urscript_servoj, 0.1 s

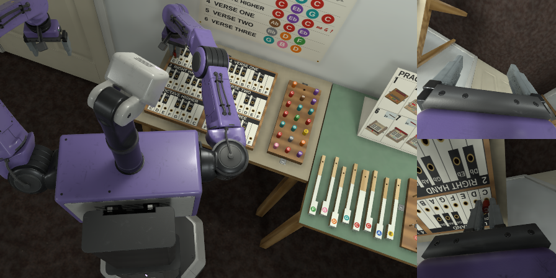R joints 101 -3 22 41 -3 -73 63, 655 -136 55, 0 0 -100, 41 91 0, 15. L joints 151 25 16 97 -12 -74 40, 521 271 254, 0 0 -100, 0 100 0, 94. Torso joints 735. Base. Camera -269 -92 1290, 40 -11 -91, -8 -99 8
servoj([1.7562, -0.0479, 0.3754, 0.7243, -0.0579, -1.2744, 1.0948]) # right
rq_move(213) # right
servoj([2.6412, 0.4286, 0.2798, 1.6885, -0.2104, -1.2971, 0.7032]) # left
rq_move(0) # left
set_torso([0.735])
set_base([0.000, 0.000, 0.0000])

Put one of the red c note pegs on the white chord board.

servoj([1.7376, -0.0525, 0.3723, 0.7107, -0.0604, -1.2668, 1.0915]) # right
rq_move(231) # right
servoj([2.6395, 0.4279, 0.2803, 1.6867, -0.2099, -1.2977, 0.7031]) # left
set_base([0.000, 0.000, -0.0002])
